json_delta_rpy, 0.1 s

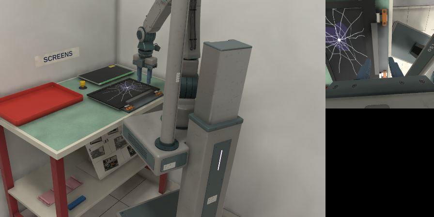R 361 17 116, 0 0 -100, -89 -45 0, 44. Base. Camera -849 686 669, 75 -49 -45, -51 -86 8

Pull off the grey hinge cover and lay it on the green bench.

{"arm": {"position": {"x": 0.8, "y": 2.5, "z": -1.8}, "rotation": {"roll": 0.1, "pitch": -0.1, "yaw": -0.9}}}
